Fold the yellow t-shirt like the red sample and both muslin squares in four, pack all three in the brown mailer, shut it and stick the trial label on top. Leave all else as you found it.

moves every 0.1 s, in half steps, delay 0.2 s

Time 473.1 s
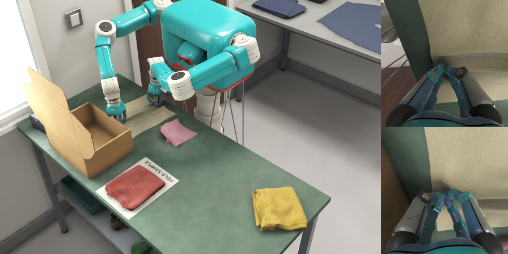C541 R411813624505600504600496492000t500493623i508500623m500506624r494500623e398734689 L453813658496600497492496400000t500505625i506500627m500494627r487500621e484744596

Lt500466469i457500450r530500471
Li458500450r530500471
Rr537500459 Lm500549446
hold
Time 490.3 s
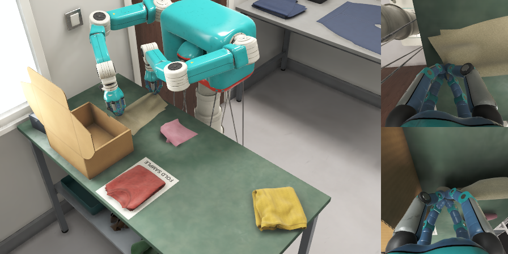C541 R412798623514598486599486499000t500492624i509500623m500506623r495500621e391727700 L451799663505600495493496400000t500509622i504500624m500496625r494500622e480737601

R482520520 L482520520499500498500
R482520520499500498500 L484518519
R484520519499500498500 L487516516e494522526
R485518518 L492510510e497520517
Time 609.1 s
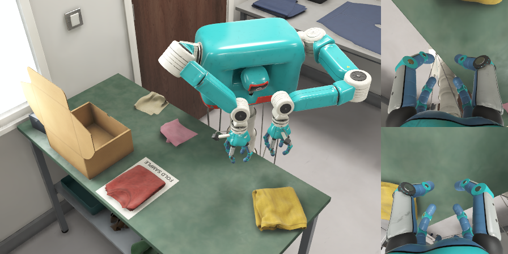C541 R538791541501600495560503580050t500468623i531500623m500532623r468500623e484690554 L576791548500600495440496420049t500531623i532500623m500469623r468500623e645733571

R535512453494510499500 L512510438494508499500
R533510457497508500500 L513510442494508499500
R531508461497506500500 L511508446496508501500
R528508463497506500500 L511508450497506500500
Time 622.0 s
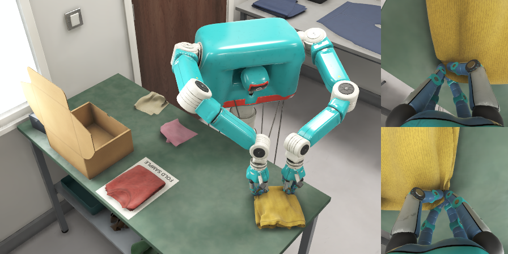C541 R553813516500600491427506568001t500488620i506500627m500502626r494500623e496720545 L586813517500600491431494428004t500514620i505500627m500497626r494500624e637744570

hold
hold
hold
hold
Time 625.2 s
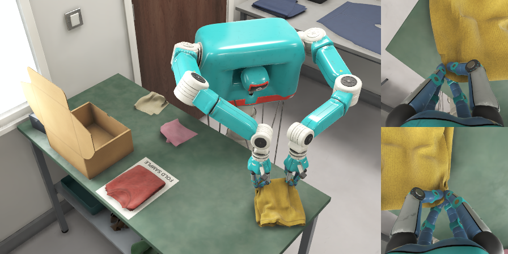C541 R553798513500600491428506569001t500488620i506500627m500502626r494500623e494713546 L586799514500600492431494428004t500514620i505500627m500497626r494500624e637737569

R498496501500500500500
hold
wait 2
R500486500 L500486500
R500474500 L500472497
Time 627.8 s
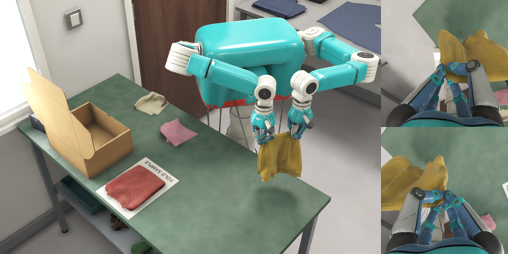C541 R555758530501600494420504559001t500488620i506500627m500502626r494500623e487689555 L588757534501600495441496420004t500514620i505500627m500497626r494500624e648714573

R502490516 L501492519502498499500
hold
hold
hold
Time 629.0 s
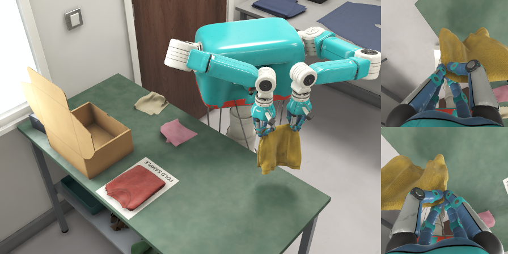C541 R556755535501600494419504558001t500488620i506500627m500502626r494500623e486686556 L588755541502600495443497418004t500514620i505500627m500497626r494500624e651712574

hold
hold
hold
hold
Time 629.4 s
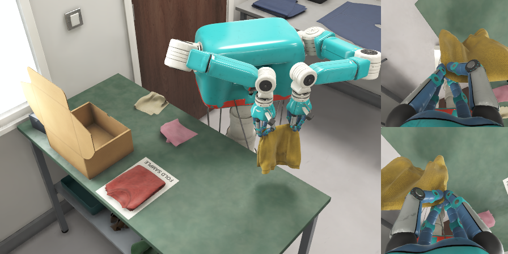C541 R556755535501600494419504558001t500488620i506500627m500502626r494500623e486686556 L588755541502600495443497418004t500514620i505500627m500497626r494500624e651712574

hold
hold
hold
hold
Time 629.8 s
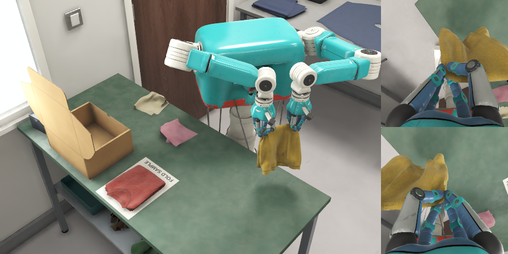C541 R556755535501600494419504558001t500488620i506500627m500502626r494500623e486686556 L588755541502600495443497418004t500514620i505500627m500497626r494500624e651712574

hold
hold
hold
hold
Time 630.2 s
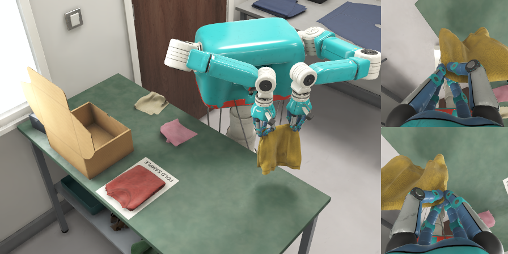C541 R556755535501600494419504558001t500488620i506500627m500502626r494500623e486686556 L588755541502600495443497418004t500514620i505500627m500497626r494500624e651712574

hold
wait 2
B498500503
B490500511
B480500525
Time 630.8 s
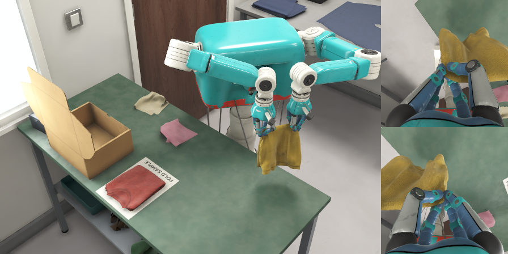C541 R556755535501600494419504558001t500488620i506500627m500502626r494500623e486686556 L588755541502600495443497418004t500514620i505500627m500497626r494500624e651712574

R501494512 L501494512498500501500 B470500537
R501494509500498500500 B461500550
B453500562
R501498502 L501496502 B446501574
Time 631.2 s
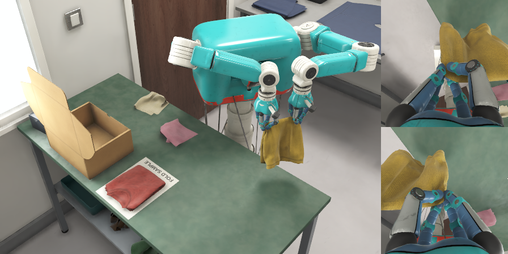C541 R560755546501600494415504552001t500488620i506500627m500502626r493500623e489686561 L592755554502600495448497414004t500514620i505500627m500497626r494500624e653712588

B441501582
L500496503 B438501593
R501496502 B437502599
B437503602
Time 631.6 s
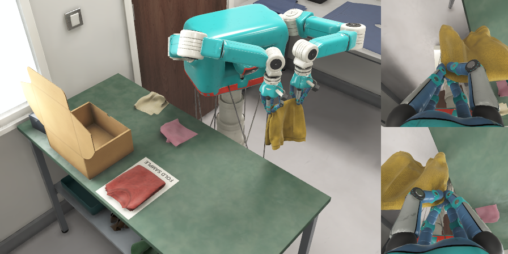C541 R569755571502600495407504537001t500488620i506500627m500502626r493500623e496686573 L599755584502600495463497407004t500514620i505500627m500497626r494500624e653712626

R500498500 L500498500 B439504600
B442506594
B448508586
B456510577
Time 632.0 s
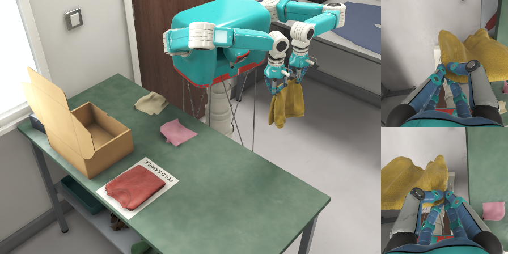C541 R577755601503600495401504516000t500488620i506500627m500502626r493500623e505686587 L604755619503600496484496401004t500514620i505500627m500497626r494500624e648712672

B466511568
L500500497 B476512558
R500498497 B486514543
R499500496 B494514528
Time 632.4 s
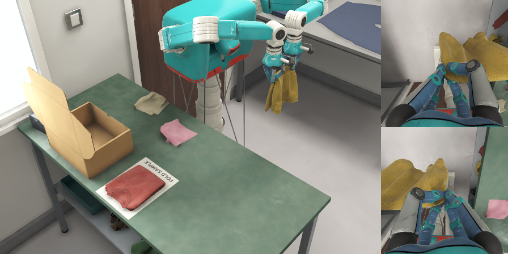C541 R579755620504600496400504503000t500488620i506500627m500502626r493500623e509686598 L603755642504600496497496400004t500514620i505500627m500497626r494500624e638712703

L500498497 B498515511
R498498497 L498498497 B499516493
B499516481
B499516472
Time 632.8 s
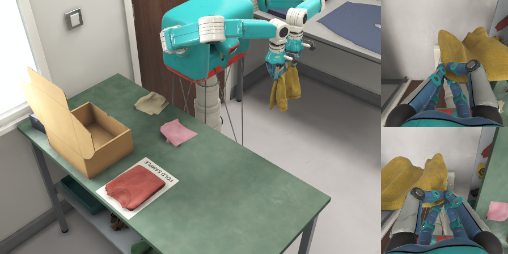C541 R582755623504600496400504498000t500488620i506500627m500502626r493500623e514686599 L605755647504600497502497400004t500514620i505500627m500497626r495500624e636712712

L498496501 B500515466
R498498501500502500500 B500514460
B500513453
L497498500 B500511450
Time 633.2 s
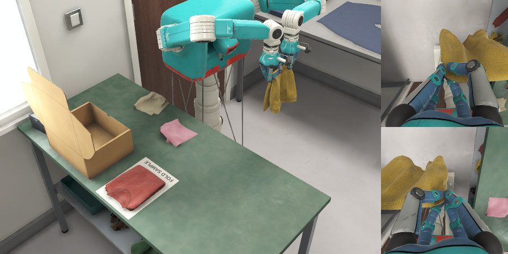C541 R574755620503600496400504506000t500488620i506500627m500502626r493500623e506686601 L599755641504600496494496400004t500514620i505500627m500497626r494500624e636712704

B500509446
B500507441
B500505436
R497498500 B500503432
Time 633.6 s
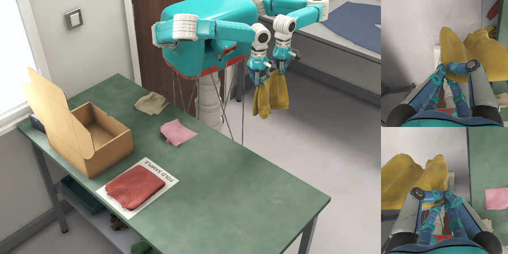C541 R560755613503600495403504523000t500488620i506500627m500502626r493500623e490686604 L588755630503600496478496402004t500514620i505500627m500497626r494500624e634712688

Rr540500456 L498496501 B500501430
B500498427
L498498501 B501495423
B501493422
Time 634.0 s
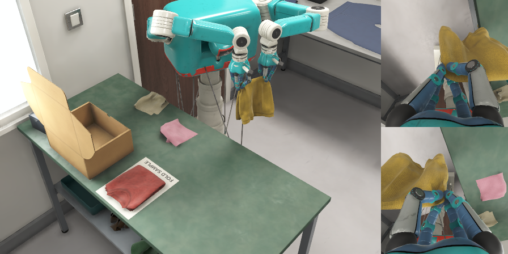C541 R540755607502600495409504542000t500488620i506500627m500502626r494500623e471686613 L571755618502600495458497409004t500514620i505500627m500496626r494500624e628712666

L499498498 B501490419
R498496501 L498498501500502500500 B501487419
B502484421
L500498500 B502481422
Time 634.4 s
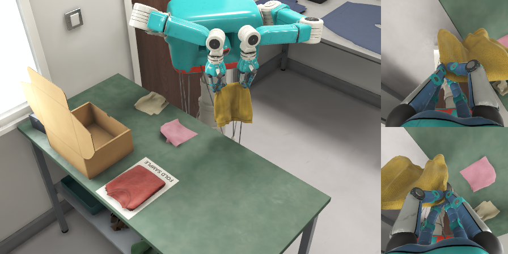C541 R515755605500600495423504563000t500488620i506500627m500502626r494500623e450686628 L548755608501600495437497422004t500514620i504500627m500496626r494500624e616712641

B502478423
B502475427
B501472429
B501469432
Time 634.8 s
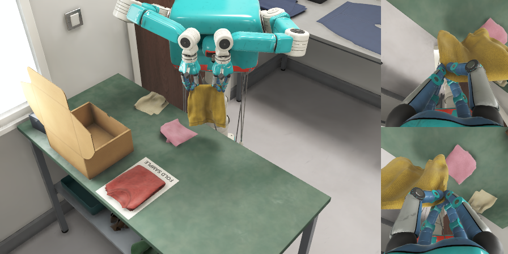C541 R490755609499600495441504581001t500488620i506500627m500502626r494500623e433686648 L523755603500600495419497441004t500513620i504500627m500496626r494500624e596712617

B501466434
B502463440
Li449500445 B501459448
B500457453
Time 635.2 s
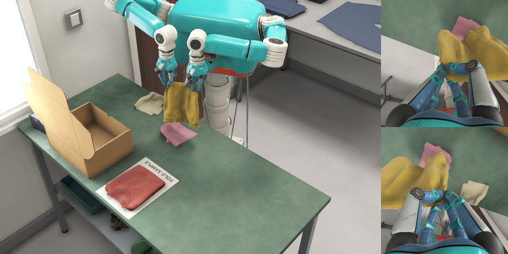C541 R467755617498600495463504593001t500488620i506500627m500502626r494500623e422686670 L497755604498600495407497464004t500513620i504500627m500496626r494500624e572712599

Rm500455449 B499454458
B499451464
Lt500477483 B498449467
R500498500 B498447473
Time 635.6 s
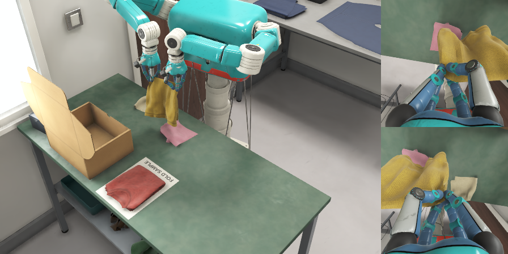C541 R451755627497600496482504598001t500488620i506500627m500502626r494500623e416686688 L478755608497600496402497482004t500513619i504500627m500496626r494500624e549712589

B498445476
B498443482
B497442490
B496440495
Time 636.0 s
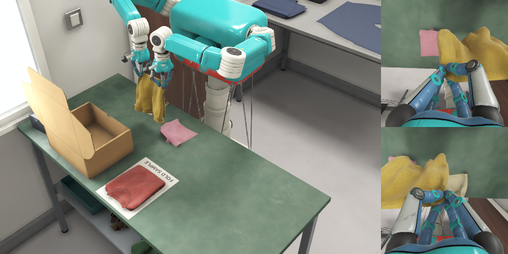C541 R440755636496600496497504600001t500488620i506500627m500502626r494500623e415686702 L464755614497600496400497497003t500513619i504500627m500496626r494500624e531712584

B495440490
B495441483
B496441481
hold
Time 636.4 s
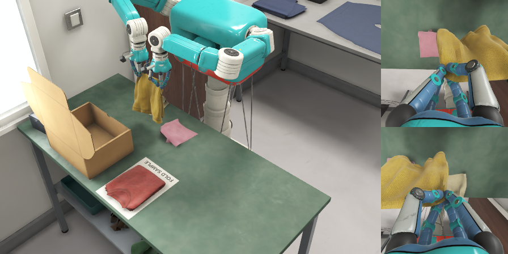C541 R440755636496600496497504600001t500488620i506500627m500502626r494500623e414686704 L464755614497600496400497497003t500513619i504500627m500496626r494500624e529712583

hold
hold
hold
hold
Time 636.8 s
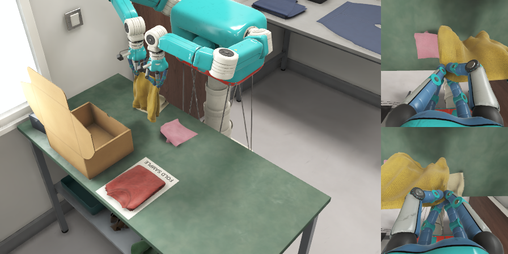C541 R438755639496600496501504600001t500488620i506500627m500502626r494500623e415686708 L461755615497600496400497501003t500513619i504500627m500496626r494500624e525712583

hold
L503496500
L503498500500498500500
hold
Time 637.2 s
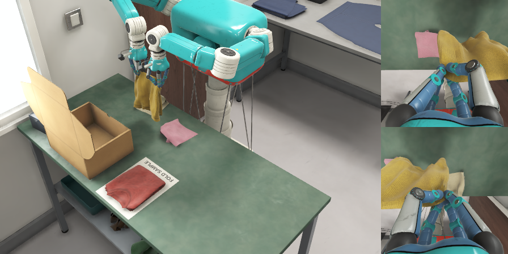C541 R438755639496600496500504600001t500488620i506500627m500502626r494500623e415686707 L461755616497600496400497500003t500513619i504500627m500496626r494500624e526712583

L501496502 B500500500
hold
L502496503
R502498499
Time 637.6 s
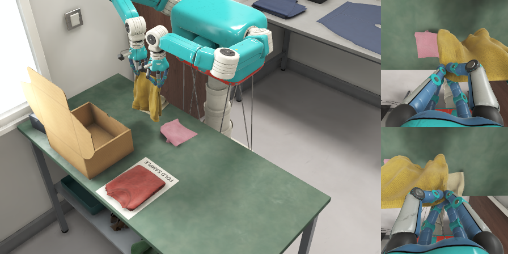C541 R438755639496600496501504600001t500488620i506500627m500502626r494500623e415686708 L461755616497600496400497500003t500513619i504500627m500496626r494500624e525712583

R503498498 L503498498
hold
hold
hold
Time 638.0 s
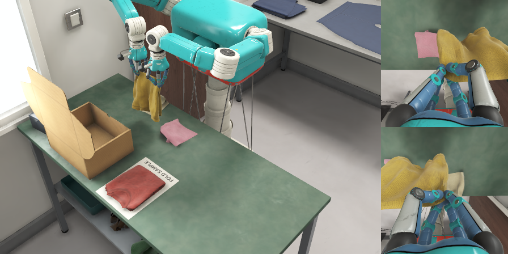C541 R438755639496600497501503600001t500488620i506500627m500502626r494500623e415686708 L461755615497600496400497500003t500513619i504500627m500496626r494500624e525712583

hold
hold
hold
hold
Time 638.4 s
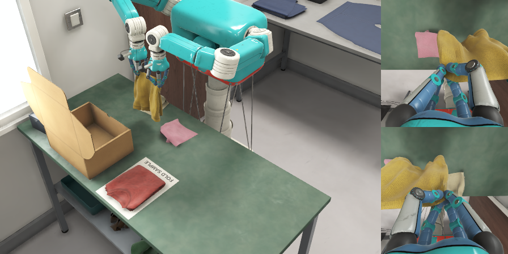C541 R438755639496600497500504600001t500488620i506500627m500502626r494500623e415686707 L461755615497600496400497500003t500513619i504500627m500496626r494500624e526712583

L500498503
R500496503
hold
hold
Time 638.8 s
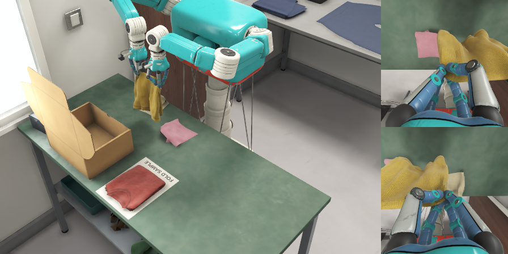C541 R438755639496600496500504600001t500488620i506500627m500502626r494500623e415686707 L461755615497600496400497499003t500513619i504500627m500496626r494500624e526712583

hold
L501496502
hold
hold
